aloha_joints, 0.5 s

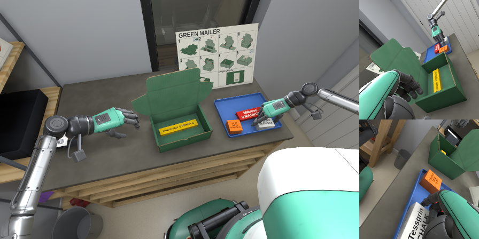R joints 55 92 -58 107 124 -63 -73, 402 -352 25, 0 0 -100, 24 97 0, 61, tips 14 -5 125, 15 99 125, 6 44 74, -10 40 66, -21 39 60. L joints 91 69 -78 90 139 -67 -68, 515 231 153, 6 -34 -94, -17 92 -34, 43, tips 15 -18 124, 21 -76 125, 4 -76 125, -12 -76 121, -27 -78 110. Torso joints 220. Base. Camera 175 176 679, 51 -21 -84, -38 -93 1
[1.596, 1.211, -1.369, 1.579, 2.422, -1.172, -1.186, 0.44, 0.015, -0.018, 0.124, 0.021, -0.076, 0.125, 0.004, -0.076, 0.125, -0.012, -0.076, 0.121, -0.027, -0.078, 0.110, 0.953, 1.612, -1.008, 1.867, 2.170, -1.102, -1.276, 0.64, 0.014, -0.005, 0.125, 0.015, 0.099, 0.125, 0.006, 0.044, 0.074, -0.010, 0.040, 0.066, -0.021, 0.039, 0.060, 0.220, 0.000, 0.000, 0.000]

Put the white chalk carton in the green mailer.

[1.596, 1.212, -1.369, 1.579, 2.422, -1.172, -1.187, 0.45, 0.015, -0.019, 0.124, 0.021, -0.076, 0.125, 0.004, -0.076, 0.125, -0.012, -0.076, 0.121, -0.027, -0.078, 0.110, 0.954, 1.613, -1.007, 1.868, 2.170, -1.101, -1.275, 0.36, 0.015, 0.004, 0.125, 0.015, 0.090, 0.126, 0.006, 0.044, 0.073, -0.010, 0.040, 0.066, -0.021, 0.039, 0.059, 0.220, 0.000, 0.000, 0.000]
